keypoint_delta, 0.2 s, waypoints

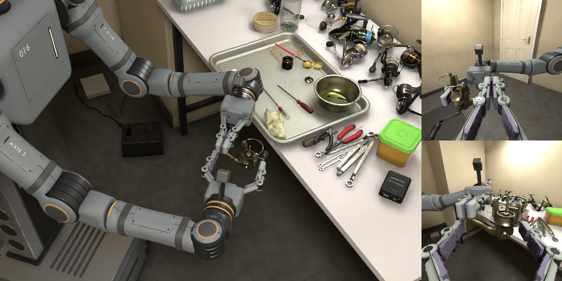R 58 886 778, 31 1 95, 95 1 -31, 100. L 21 851 792, -31 0 -95, -95 0 31, 2. Camera 1037, -1 73 69, 100 1 0

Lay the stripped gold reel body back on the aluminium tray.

R496501489 L500500500504499499496499502
